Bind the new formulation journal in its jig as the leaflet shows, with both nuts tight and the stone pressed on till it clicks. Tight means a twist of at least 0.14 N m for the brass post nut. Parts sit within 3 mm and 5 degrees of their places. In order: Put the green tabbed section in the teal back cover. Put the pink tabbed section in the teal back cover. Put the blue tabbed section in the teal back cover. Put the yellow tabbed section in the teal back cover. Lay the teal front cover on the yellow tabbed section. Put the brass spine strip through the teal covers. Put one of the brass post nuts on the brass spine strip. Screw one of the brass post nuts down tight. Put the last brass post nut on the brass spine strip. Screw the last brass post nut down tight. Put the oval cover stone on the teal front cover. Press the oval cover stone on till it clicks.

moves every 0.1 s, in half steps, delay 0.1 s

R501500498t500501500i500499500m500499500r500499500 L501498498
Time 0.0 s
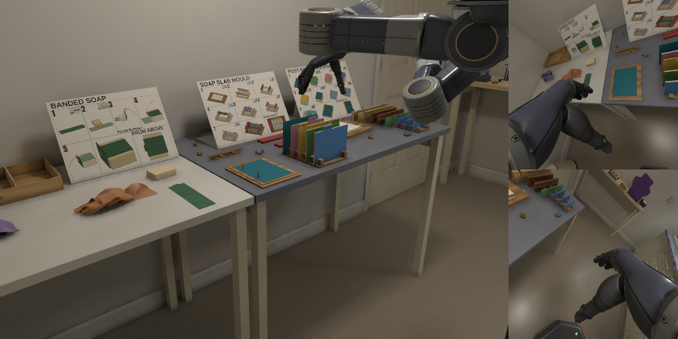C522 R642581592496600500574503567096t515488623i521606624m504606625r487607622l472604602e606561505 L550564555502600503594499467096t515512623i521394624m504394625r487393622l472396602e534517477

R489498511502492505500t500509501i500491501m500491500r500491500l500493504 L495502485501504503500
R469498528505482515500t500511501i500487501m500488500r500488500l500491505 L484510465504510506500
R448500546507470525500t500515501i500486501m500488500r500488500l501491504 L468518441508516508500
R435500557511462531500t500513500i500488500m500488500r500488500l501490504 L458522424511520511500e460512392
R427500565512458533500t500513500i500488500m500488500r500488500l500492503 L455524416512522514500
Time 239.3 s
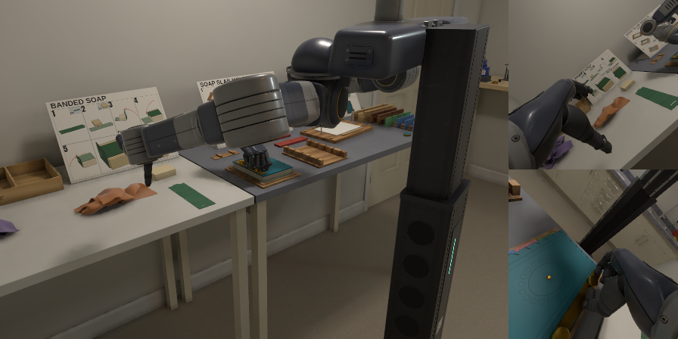C522 R500638579504600497576495435015t517526606i517568608m506543574r490540566l479539560e548570590 L430591486481584551529555421096t515512623i521394624m504394625r487393622l472396602e497537388

Ri500495500
Rt500498500i501495500
Ri501495500
Rt500499499i500499499
Rt500503499i500498498m500500499r500500498l500500499
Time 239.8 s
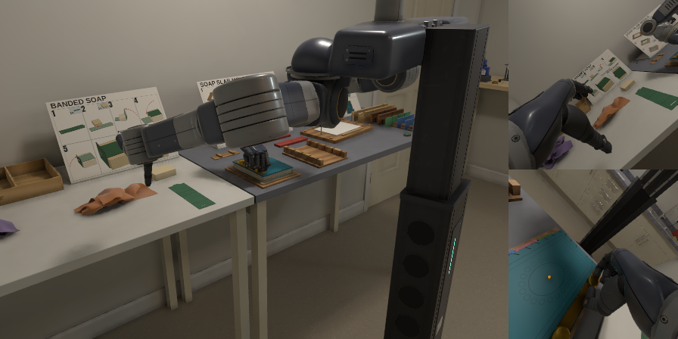C522 R500638579504600497576495435010t517528607i518562609m506543574r490540566l479539560e548570590 L430591486481584551529555421096t515512623i521394624m504394625r487393622l472396602e497537388

Rt501506498i501496497m500500497r500500497l500500497
R502500501500516500500i501495497l501500497e504496506
R502500501500548500500t501506498i501493497m500500497r500500497
R504498502500576500500m500500497r500500497l501501497
R503498503499594502500m500500497e585528547
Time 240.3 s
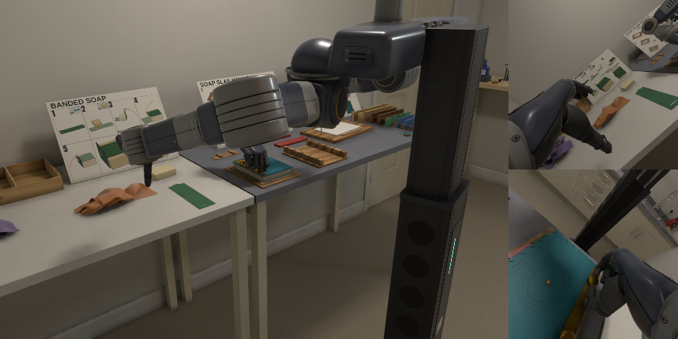C522 R500638580503600497563495423008t518530606i518562607m506543571r491540563l479539557e551570592 L430591486481584551529555421096t515512623i521394624m504394625r487393622l472396602e497537388

R504498502499604502500m500500497r500500497
R504498502498606499500i501494498m500500497r500500497l500500498e614534538
R504498502497604501500
R504498500499602502500i501493497m500500497r499501497l500500498e615530516
R504498500499598502500
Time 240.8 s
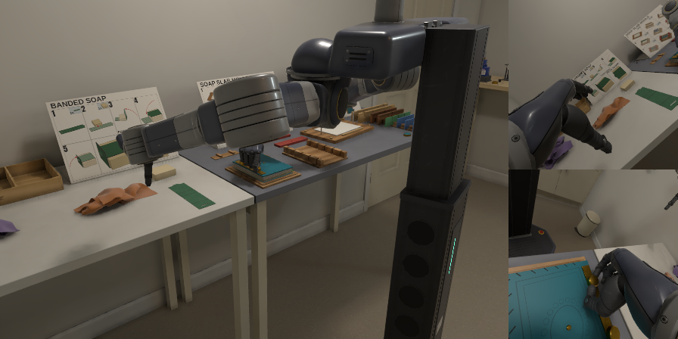C522 R500638581499600495474495404007t517531606i518562608m506543567r491540559l479540553e579579603 L430591486481584551529555421096t515512623i521394624m504394625r487393622l472396602e498537388

R504500500500594500500
R505500498500588500500m500501498r500501499l500501499e572502500
R506500496499580502500e556504496
R504500495499576502500e543530479
R504498495500574500500i501493497m500501499r500502499l500501499e528546470
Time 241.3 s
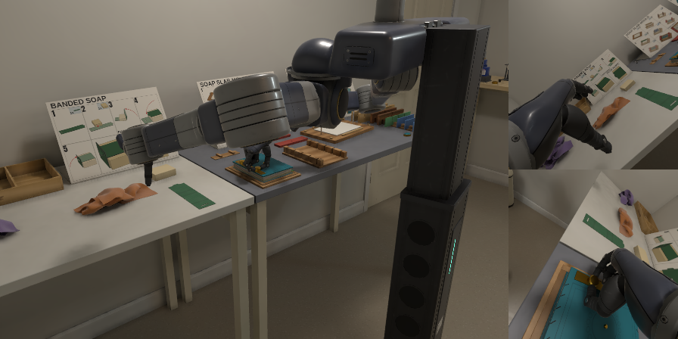C522 R500638581496600498409495458007t517531606i518562608m506544563r490541557l479541552e602583603 L430591486481584551529555421096t515512623i521394624m504394625r487393622l472396602e497537388

R504498495502574501500
R502498494502576501500
R502498494500584500500
R502498494502594501500
R502498496503600499500e432562439
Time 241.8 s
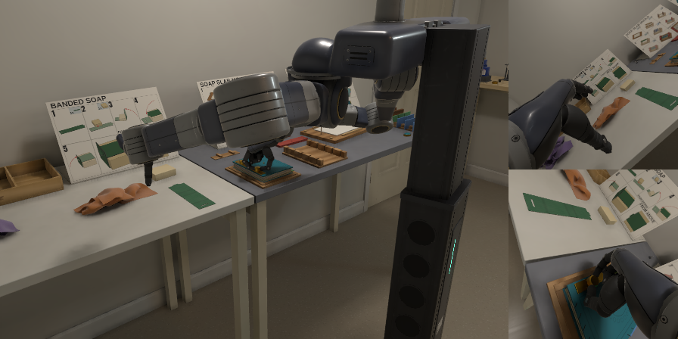C522 R501638581495600501405495530008t517531606i518562608m506545562r490543556l478542551e604599592 L430591486481584551529555421096t515512623i521394624m504394625r487393622l472396602e497537388

R502498496503604499500
R502498496503600499500e402524461
R502498496502590501500
R500498496503566499500
R502498496501532498500
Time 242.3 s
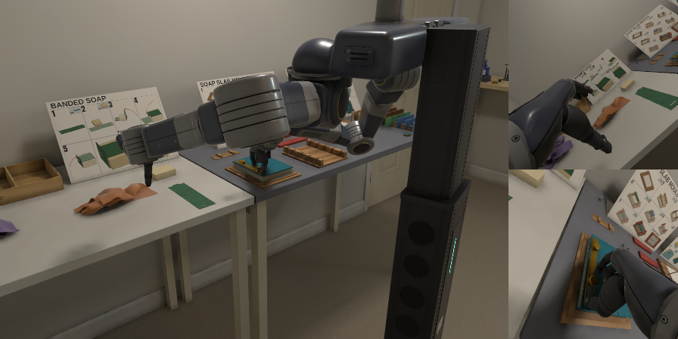C522 R501638581497600504467495594008t517531607i518562608m506545562r490543556l478542551e583610578 L430591486481584551529555421096t515512623i521394624m504394625r487393622l472396602e497537388

hold
hold
Rt500503498i501494497
R501498498501496498500t500501499i500498499
R501498498500492500500t500499500i500501500
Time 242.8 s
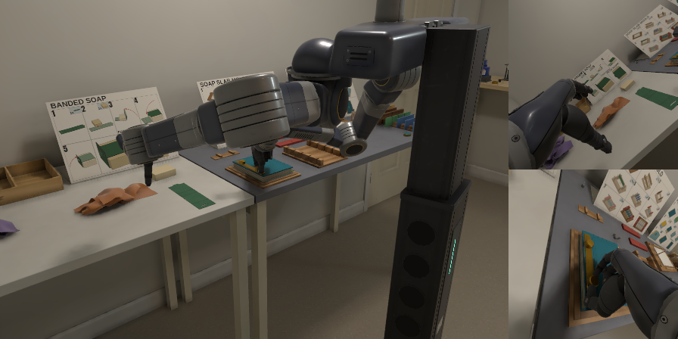C522 R501638581498600505481495598008t517531606i518562608m506545562r490543556l478542551e579609577 L430591486481584551529555421096t515512623i521394624m504394625r487393622l472396602e497537388

R501498498502484501500t500498500i500502500e511496509
R500498500502466501500t500496501i500503500
R502498501500446500500t500495500i500504499
R504500502498424499500m500500501e576492526
R502500501500404500500t500498500m500499502r500499501l500499501
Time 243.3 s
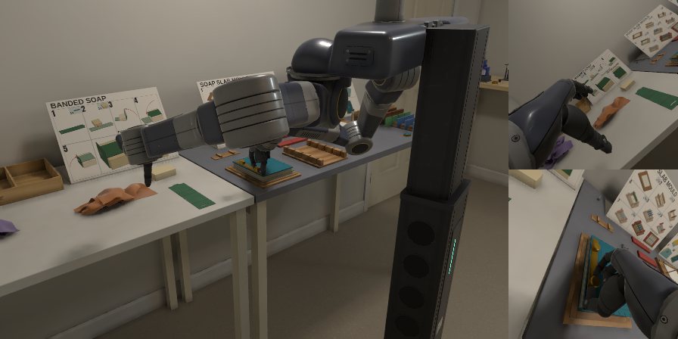C522 R500638581497600505456495590013t517527607i518566608m506545562r490543556l478542551e586609579 L430591485481584551529555421096t515512623i521394624m504394625r487393622l472396602e497537388

R502500501500396500500e583460550
R502500501500398500500
R502500501499406502500t500501500r500500501
R502500501497414501500
R501500503498420499500
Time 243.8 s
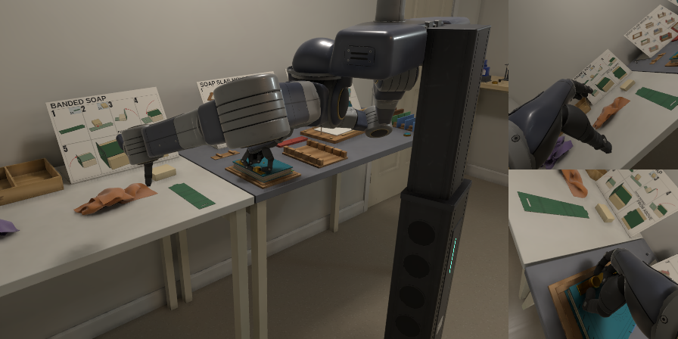C522 R500638580495600501402495519016t517525607i517568608m506544564r490542557l478541552e605597593 L430591486481584551529555421096t515512623i521394624m504394625r487393622l472396602e497537388

R500498504499424502500l500500501
R499498502499426502500m500499505r500498503
R498498499499422502500m500500506r500497504l501499505
R499498497498418499500m500500506r500499506l501500504
R501496498498414499500m500500505l501499503
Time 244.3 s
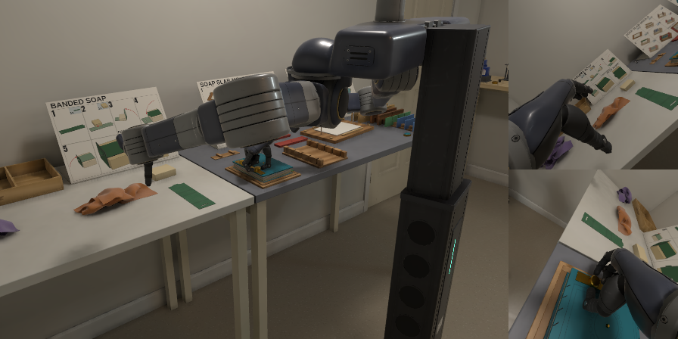C522 R500638581496600498415495447014t517526607i517568608m506543568r491540560l478540553e600584603 L430591486481584551529555421096t515512623i521394624m504394625r487393622l472396602e497537388

R501496498499408502500m500500504r500501503l500500502e410480503
R502498496499402502500r500500502
R502498496500398500500r500500502l500500502
R502500496500396500500e379462473
R502500496502394501500
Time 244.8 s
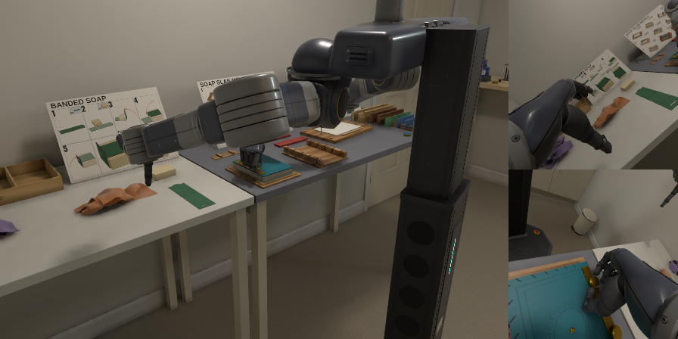C522 R500638580499600495488495401015t517526607i517568608m506544574r491540565l478540558e575578602 L430591486481584551529555421096t515512623i521394624m504394625r487393622l472396602e497537388

R503500499502396501500l500500501
R504500500503408499500e410470451
R504498500503424499500
R504498500502456501500l501499501
hold
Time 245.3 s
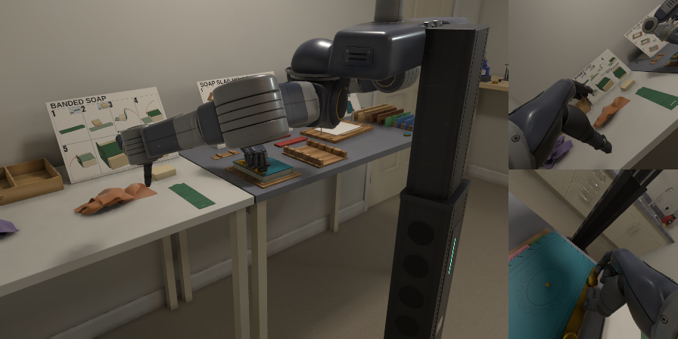C522 R500638579503600496570495429015t517526606i517568608m506544574r491540566l478540559e549570591 L430591485481584551529555421096t515512623i521394624m504394625r487393622l472396602e498537388

R506500502501498498500
hold
hold
hold
hold
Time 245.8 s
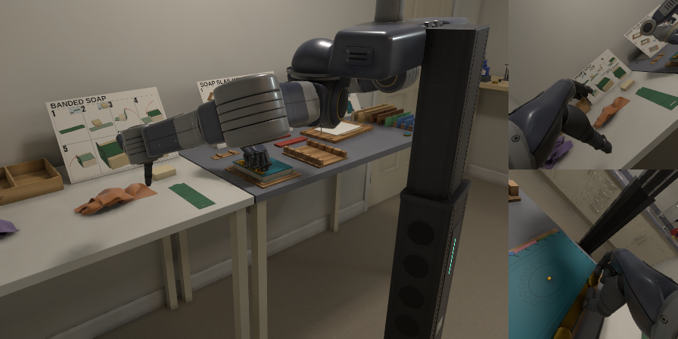C522 R500638580504600496575494434015t517526606i517568608m506544574r491540566l479539560e548570590 L430591486481584551529555421096t515512623i521394624m504394625r487393622l472396602e498537388

hold
R504502502
hold
hold
Rt500504500i500496500
Ri500495500
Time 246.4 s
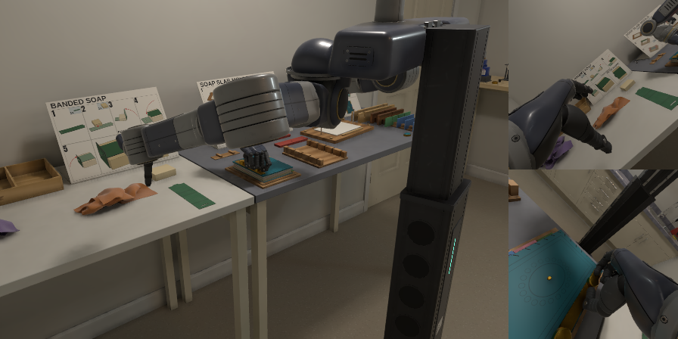C522 R500638580504600497575495434014t517527606i517568608m506544574r491540566l479539560e548570590 L430591486481584551529555421096t515512623i521394624m504394625r487393622l472396602e498537388

Ri500495500
Rt500498500i500495500
Ri500495500
Rt501501499i501497498l500500499
Rt501505498i501495497m500500497r499500497l500500498
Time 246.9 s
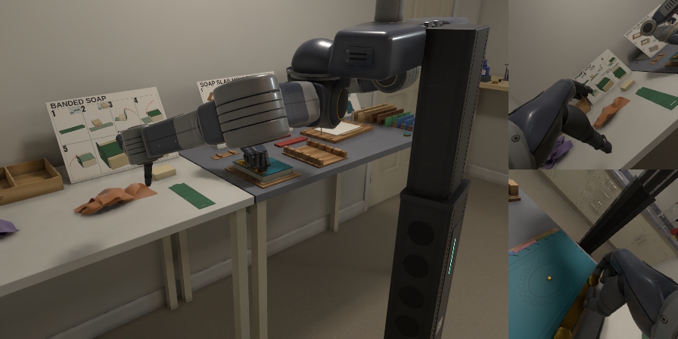C522 R500638580504600496575495434010t517527606i518562609m506544574r491540566l479539560e548570590 L430591486481584551529555421096t515512623i521394624m504394625r487393622l472396602e498537388

Rt501508497i502493495l500500497
R502498501500506500500m500500497r500500497l501500497
R504498500499532502500t500508497i501491496m500500497r500500497
R504498500499562502500m500500497r500500497l501501497
R504498502500586500500m500500497e571520543
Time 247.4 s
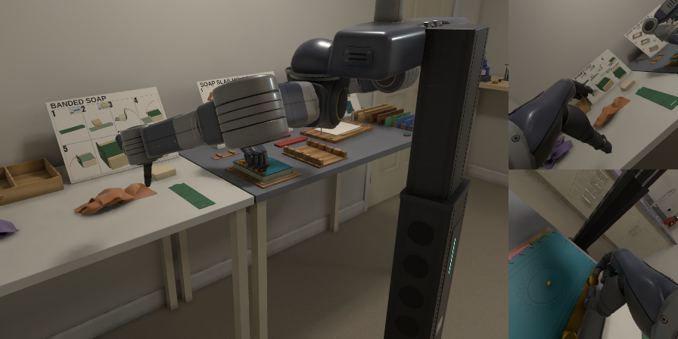C522 R500638580503600496562495422008t518530606i518562608m506544570r490540562l479539556e550571592 L430591486481584551529555421096t515512623i521394624m504394625r487393622l472396602e497537388

R504500502500600500500m500500497r500500497l500500498
R504500502500606500500m500500497l500500498e608534541
R504500500497606501500
R504500500497604501500m500500497r500501498l500501498e616534519
R504500500499602502500
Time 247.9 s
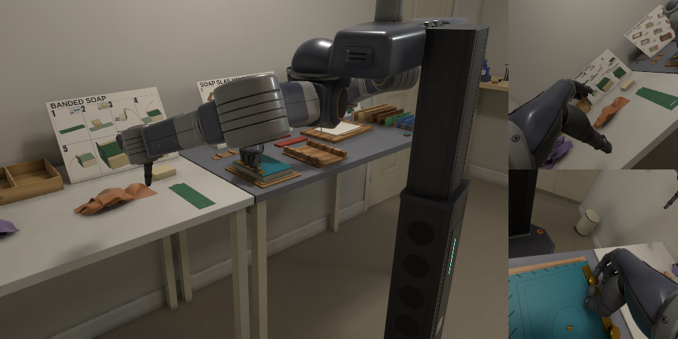C522 R500638581499600495472495404008t517530606i518562608m506544565r490540558l479540553e577579602 L430591486481584551529555421096t515512623i521394624m504394625r487393622l472396602e498537388

R504500500500596500500e597520502
R504500500500590500500t502507497m500501499r500501499l500501499
R505500498499582502500
R505500498499576502500
R503500497500572500500t501507496r499501499
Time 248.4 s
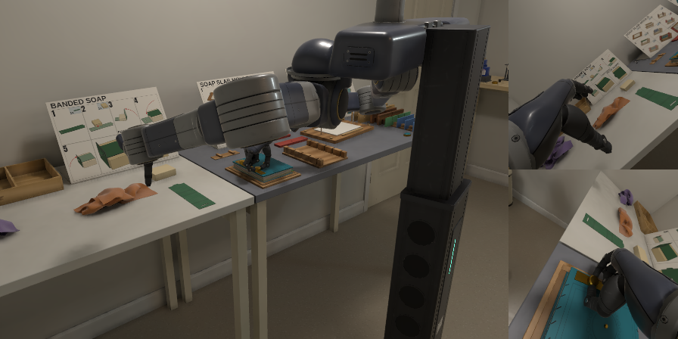C522 R500638581496600498409495458008t517531606i518562608m506545563r490541557l478541551e601583603 L430591486481584551529555421096t515512623i521394624m504394625r487393622l472396602e497537388

R504500495500572500500
R504500495499572502500
R502498494499576502500
R502498494500586500500
R502498496502594501500
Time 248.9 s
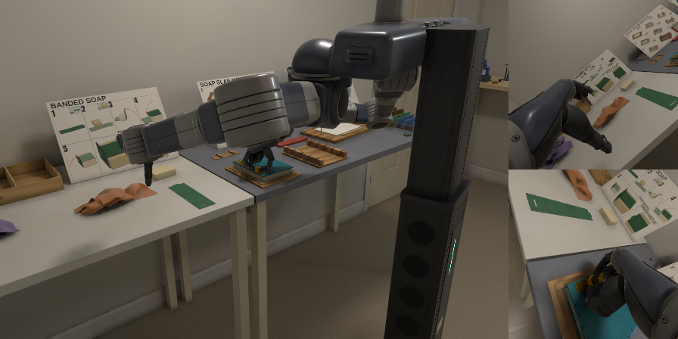C522 R501638581495600501404495528008t517531606i518562608m506545563r490542556l478541551e605593596 L430591486481584551529555421096t515512623i521394624m504394625r487393622l472396602e497537388

R502498496502602501500e426558443
R502498496502604501500
R502498496502596501500e404522460
R502498496501582498500
R502498496501552498500
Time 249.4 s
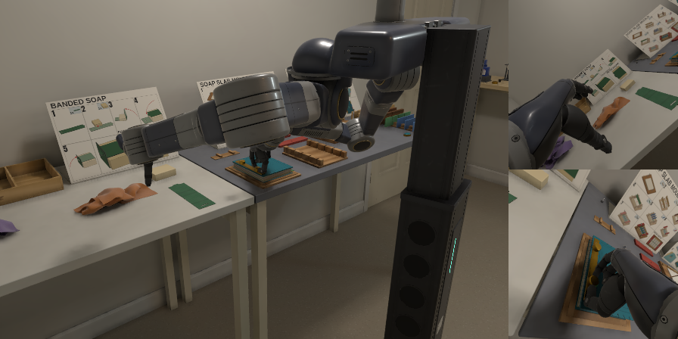C522 R501638581497600504464495593008t517531606i518562608m506545563r490542556l478541551e586608582 L430591486481584551529555421096t515512623i521394624m504394625r487393622l472396602e497537388

hold
R503498499502504501500
hold
R501498498t501506497i501492497r500501500
Rt500503499i500497499
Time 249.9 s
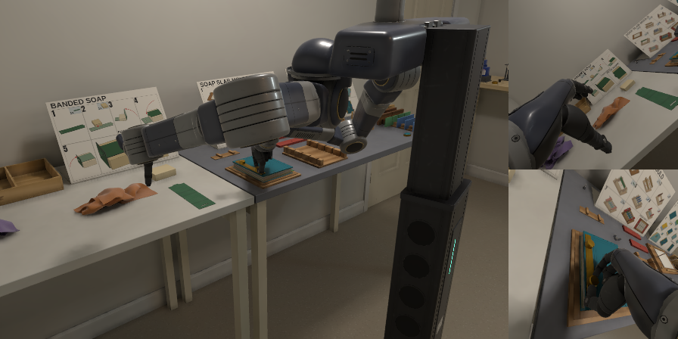C522 R501638581498600505479494598008t517531606i518562608m506545563r490542556l478541551e579608579 L430591486481584551529555421096t515512623i521394624m504394625r487393622l472396602e497537388

R501498498500498500500t500499500i500501500r500499500
R501498498500494500500t500498500i500502500r500499500
R503498499500488500500t500496501i500503499
R504500502500474500500t500495500i500503499
R504500502500456500500t500497500e543496521
R502500501500434500500
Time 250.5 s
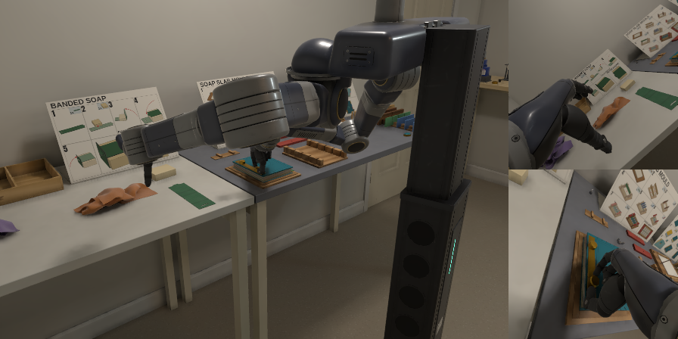C522 R501638581498600505468494595013t517527607i517566608m506545563r490541556l478541551e582608580 L430591485481584551529555421096t515512623i521394624m504394625r487393622l472396602e497537388

R501500503500414500500e582480537
R501500503500404500500
R502500501500404500500e572444555
R502500501499410502500
R501500503497418501500
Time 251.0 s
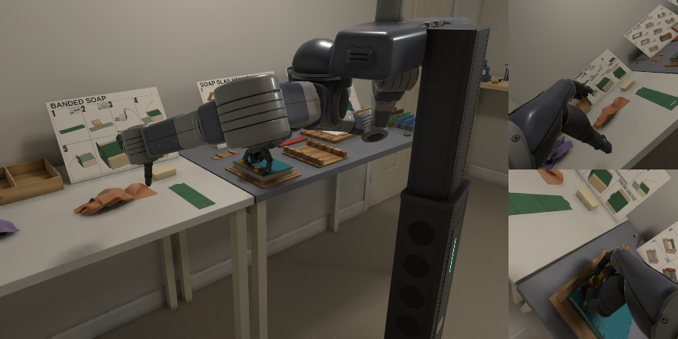C522 R500638581496600503410495544015t517526606i517567608m506545563r490541556l478541551e601600591 L430591486481584551529555421096t515512623i521394624m504394625r487393622l472396602e497537388

R501500503497426501500
R501498503499430502500i499501500m500500501
R501498503500432500500m500500502r500500501l500499501
R500498500498432499500i500501500m500499505r500499504l500500503
R498496499497430501500m500499507r500499503l500499503
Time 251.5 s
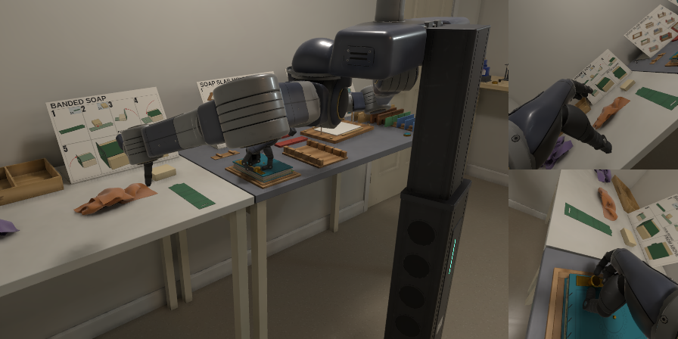C522 R500638581496600500404496474015t517526606i517568608m506545564r490541556l478541551e603581604 L430591486481584551529555421096t515512623i521394624m504394625r487393622l472396602e497537388

R498496499499426502500m500499507r500499506l501499506
R502498496499420502500m500500506
R502498496499416502500m500500504r500500504
R501498498500420500500r500500502l500500502e415486496
R501498498500430500500r500500502
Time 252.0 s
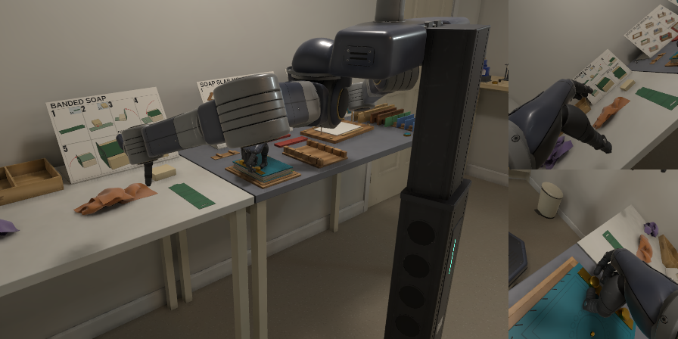C522 R500638580497600496445495416015t517526607i517568608m506544573r490540563l479540558e589580604 L430591486481584551529555421096t515512623i521394624m504394625r487393622l472396602e497537388

R501498498500456500500r500500502
R503500499500482500500
hold
hold
Rt500503500i500497500
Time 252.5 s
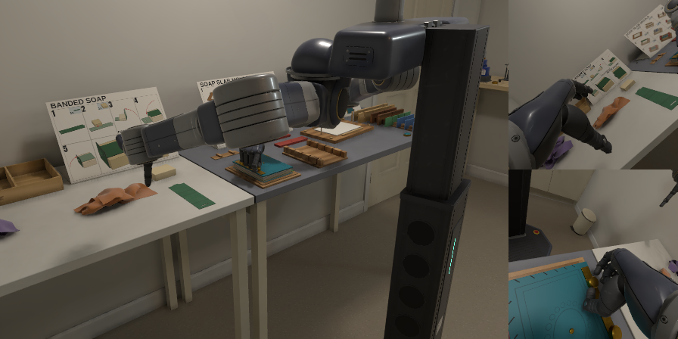C522 R500638580499600494478494403015t517526607i517568608m506544574r490540566l478540559e578578603 L430591486481584551529555421096t515512623i521394624m504394625r487393622l472396602e498537388

Rt501505500i501495500
Ri501495500
Rt500499500i500495500
Ri500495500
Ri500499500
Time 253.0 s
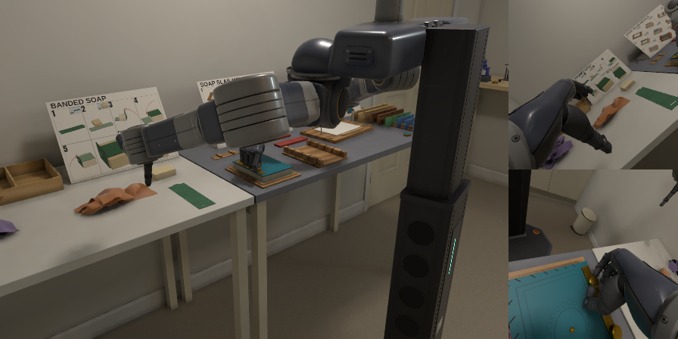C522 R500638580499600495478495403010t517529607i518563608m506544574r490540566l478540559e578578603 L430591486481584551529555421096t515512623i521394624m504394625r487393622l472396602e497537388

R503498499t501507497i501494496m500500499r500500499
Rt502517492i503487491m500500497r500500497l501500498
Rt503524488i504480487
Ri504481488m500500497r500500497l501500497
Rt503524488i504479488m500500497r500500497
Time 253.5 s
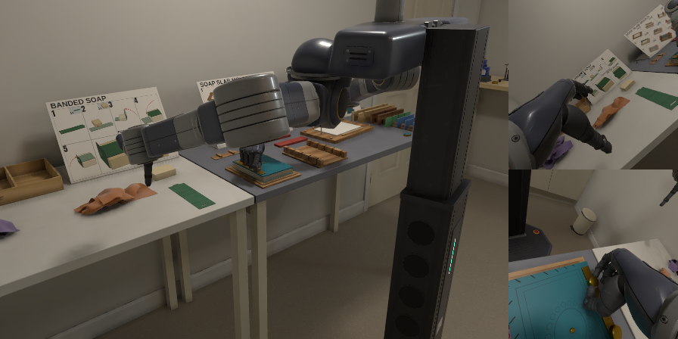C522 R500638580499600495478495403008t518529606i519561607m506544571r490540564l479540558e578578603 L430591486481584551529555421096t515512623i521394624m504394625r487393622l472396602e497537388

Ri504479487m500500497l500500498
R503500499500502500500t503523487m500500497r500500497l500500498
R500500500500524500500t503523486m500500497l500501498e522502505
R502502501500552500500
R502502501500572500500m500500497r500501497l500501498
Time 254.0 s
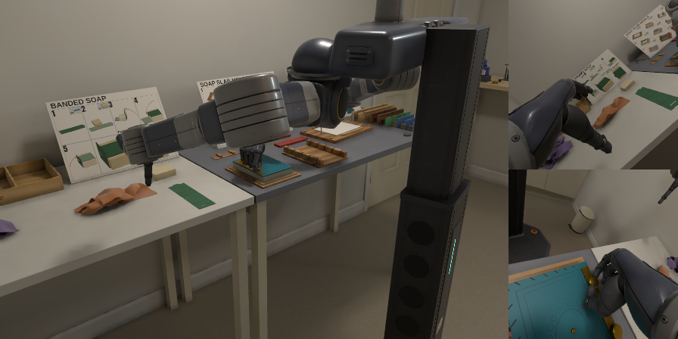C522 R500638580499600495470495405007t517530607i518561608m506544567r490540560l479540554e580578604 L430591486481584551529555421096t515512623i521394624m504394625r487393622l472396602e497537388

R502502501500584500500e579510503
R502502501500584500500
R502502501500580500500m500501498r500501499l500501498
R502502501499576502500
R503502499499572502500e534518491
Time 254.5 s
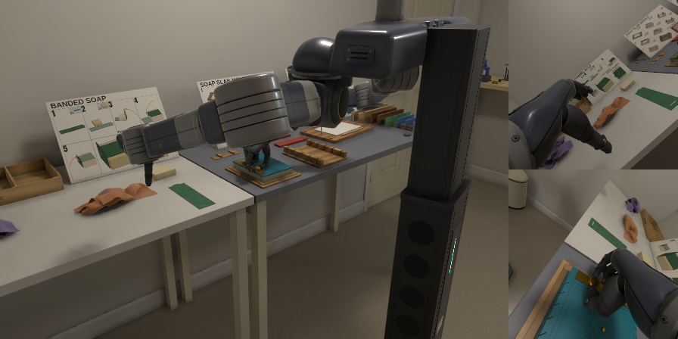C522 R500638581496600498414496450007t517530607i518561608m506544564r490541557l478541552e599580605 L430591486481584551529555421096t515512623i521394624m504394625r487393622l472396602e497537388

R503502499500568500500r499501499e523544477
R502502501500562500500
R502500501500542500500
hold
hold
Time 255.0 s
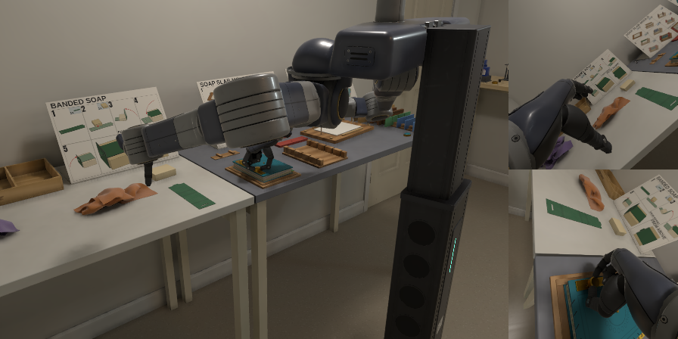C522 R500638581494600500400494504007t514531607i518561608m506545563r490542556l478542551e605588600 L430591486481584551529555421096t515512623i521394624m504394625r487393622l472396602e497537388

hold
Rt504515492i503486492
R501500503500500500500t501503499i501497499
R501500503500494500500t499499500i499501500
R502500501500486500500t499497500i498503500
R502500501501474498500t499496500i499504500
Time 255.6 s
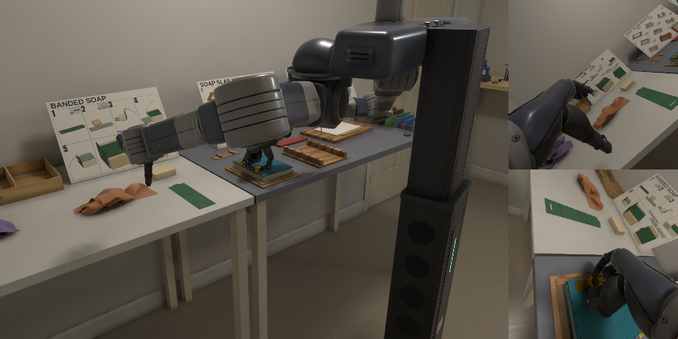C522 R500638581494600500400494501009t514529608i518562608m506545563r490542556l478542551e605588600 L430591486481584551529555421096t515512623i521394624m504394625r487393622l472396602e497537388

R502500501501460498500t500495500i499506500m500500502r500499502l500499501
R502500501500448500500t501496499i499505499m500499506r501497503
R502500501500438500500t502500499i499502499m500498507r500499506l501498505
R500498500500430500500t502501499m500499507r500499504l501499504
R499498497497424501500i500499500m500500506r500500503l501499506
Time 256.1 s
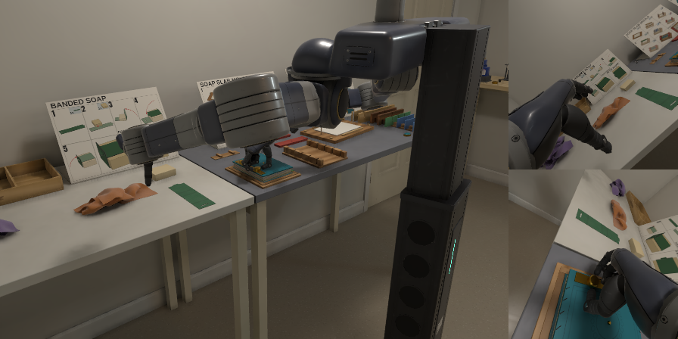C522 R500638581496600499410496456016t515525607i517568608m506543569r490540560l478540554e602579605 L430591486481584551529555421096t515512623i521394624m504394625r487393622l472396602e497537388

R502498496497416501500t501501500r500500502
R502498496499412502500r500500502l500499504e421492497
R502498496499418502500m500500501r500500502l500500502
R502498496500432500500t501500500r500500502l500500501
R501498498500460500500r500500502
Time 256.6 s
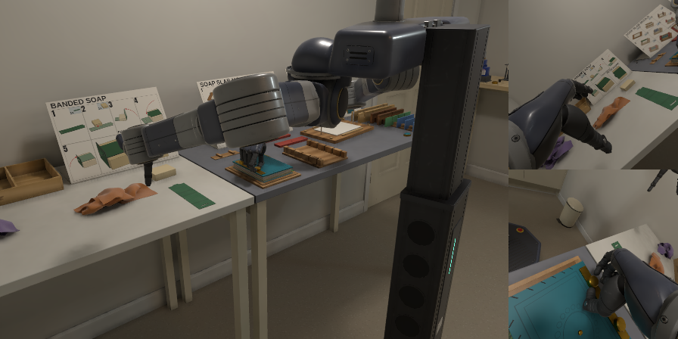C522 R500638581498600495466494406014t517526607i517568608m506543574r490540564l478539559e584579604 L430591486481584551529555421096t515512623i521394624m504394625r487393622l472396602e497537388

hold
hold
hold
hold
hold
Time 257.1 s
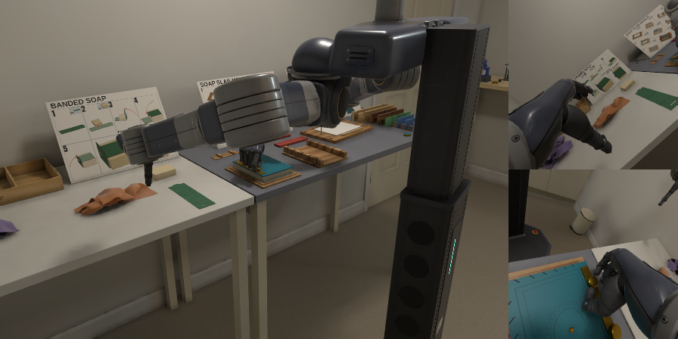C522 R500638580499600494477494403015t517526607i517568608m506543574r490540565l478539559e578578603 L430591486481584551529555421096t515512623i521394624m504394625r487393622l472396602e497537388

R504500502
R504500502
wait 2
Rt500505500i500495500
hold
Ri500495500
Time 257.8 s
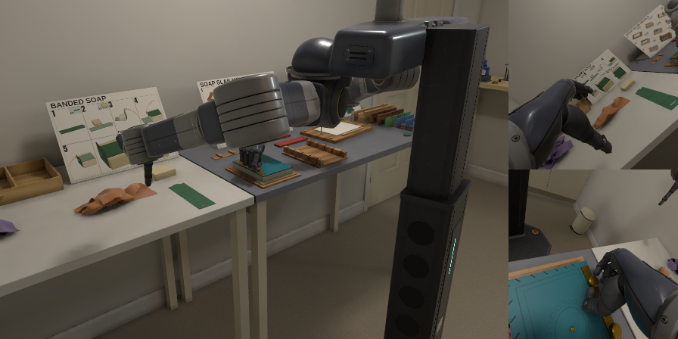C522 R500638581499600494477494403011t517528607i517566608m506543574r490540565l478539559e578578603 L430591486481584551529555421096t515512623i521394624m504394625r487393622l472396602e497537388

Rt500501500i500499500
Rt501506496i502492496m500500499r500501499l501500499
Rt502515492i503484491m500500497r500500497l501500497
Rt503521488i505479486
Ri504480488m500500497r500500497
Rt503523488i505478487m500500497r500500497l500500498
Rm500500497l500500498
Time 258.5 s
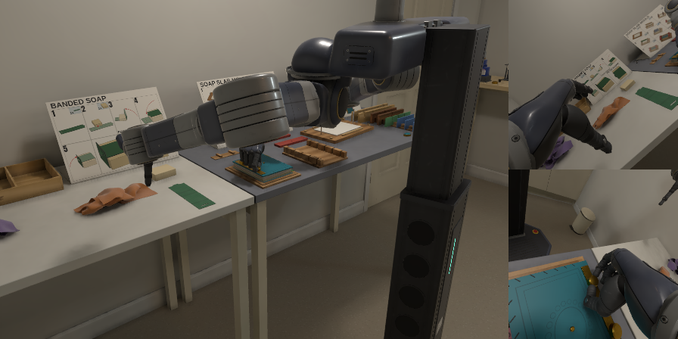C522 R500638581499600495477494403007t518531606i518563608m506543570r490540562l479539556e578578603 L430591486481584551529555421096t515512623i521394624m504394625r487393622l472396602e497537388

Rm500500497r500500497l501501498
Rt503522487m500500497r500501497l501501498
R503500499500514500500
R503500499500542500500i505478485m500500497r500501498l500500498e546506509
R502502501500568500500
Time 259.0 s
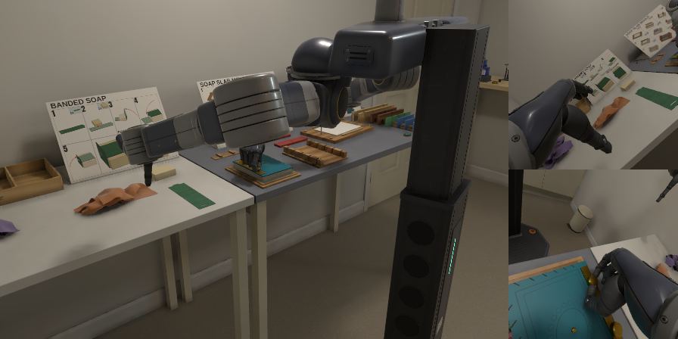C522 R500638581499600495468495405007t517531607i518562608m507543566r490541558l479540553e579578603 L430591486481584551529555421096t515512623i521394624m504394625r487393622l472396602e497537388

R504502502500580500500
R504500500500584500500i505479486m500501498r499501499l500501499e577506502
R505502498500582500500
R506502496499576502500
R508502492499572502500i504480487m500501500r500501499l500501499e537508494
